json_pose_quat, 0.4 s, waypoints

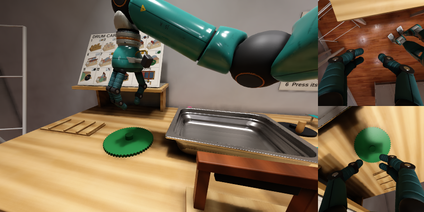R 536 -69 994, 8 5 -100, -50 87 1, 38, tips 0 -28 146, 12 27 146, -12 27 146. L 377 327 1062, 3 1 -100, -70 -71 -3, 33, tips 0 26 145, 12 -25 147, -12 -25 147. Base. Head -21 17. Camera 196 -33 1083, 89 -34 -30, -36 -93 0
{"right": {"position": [0.536, -0.069, 0.994], "rotation": [0.045, -0.257, 0.965, 0.015], "gripper": 0.038, "thumb": [0.000, -0.028, 0.146], "index": [0.012, 0.027, 0.146], "middle": [-0.012, 0.027, 0.146]}, "left": {"position": [0.377, 0.327, 1.062], "rotation": [0.010, -0.926, 0.378, -0.012], "gripper": 0.033, "thumb": [0.000, 0.026, 0.145], "index": [0.012, -0.025, 0.147], "middle": [-0.012, -0.025, 0.147]}, "base": [0.000, 0.000, 0.000], "head": [-0.366, 0.300]}

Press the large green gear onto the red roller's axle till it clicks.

{"right": {"position": [0.539, -0.060, 0.935], "rotation": [-0.001, -0.214, 0.977, 0.020]}, "left": {"position": [0.376, 0.327, 1.061], "rotation": [0.009, -0.926, 0.378, -0.012], "gripper": 0.034, "index": [0.012, -0.025, 0.146], "middle": [-0.012, -0.026, 0.147]}}
